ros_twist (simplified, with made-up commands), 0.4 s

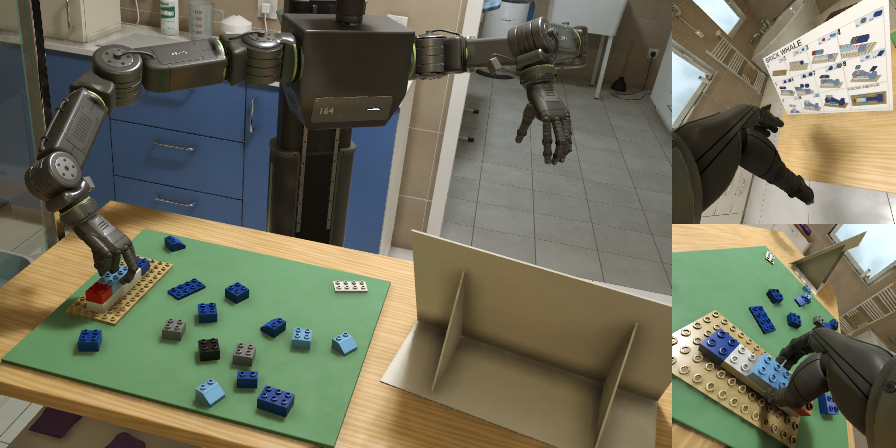R 423 -558 55, -1 0 -100, 60 80 0, 32, tips 13 15 104, 21 59 105, 6 59 105, -8 36 47, -18 35 43. L 541 190 303, 0 0 -100, -100 0 0, 81, tips 13 10 103, 18 -89 104, 3 -90 105, -11 -90 102, -24 -88 86. Base. Camera 1501 -614 742, -81 35 -47, 35 93 9

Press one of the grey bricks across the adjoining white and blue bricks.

right_twist: {linear: {x: -0.001, y: 0.003, z: 0.056}, angular: {x: 0.00, y: 0.00, z: 0.00}}
right_gripper: {position: 0.054}
right_thumb: {thumb_x: 0.000, thumb_y: -0.023, thumb_z: 0.000}
right_index: {index_x: 0.000, index_y: 0.031, index_z: 0.000}
right_middle: {middle_x: 0.000, middle_y: 0.030, middle_z: 0.000}
right_ring: {ring_x: 0.000, ring_y: -0.006, ring_z: 0.014}
right_little: {little_x: 0.001, little_y: -0.005, little_z: 0.009}
left_twist: {linear: {x: 0.000, y: 0.000, z: 0.000}, angular: {x: 0.00, y: 0.00, z: 0.00}}
left_gripper: {position: 0.081}
left_thumb: {thumb_x: 0.000, thumb_y: 0.000, thumb_z: 0.000}
left_index: {index_x: 0.000, index_y: 0.000, index_z: 0.000}
left_middle: {middle_x: 0.000, middle_y: 0.000, middle_z: 0.000}
left_ring: {ring_x: 0.000, ring_y: 0.000, ring_z: 0.000}
left_little: {little_x: 0.000, little_y: 0.000, little_z: 0.000}
cmd_vel: {linear: {x: 0.000, y: 0.000}, angular: {z: 0.000}}
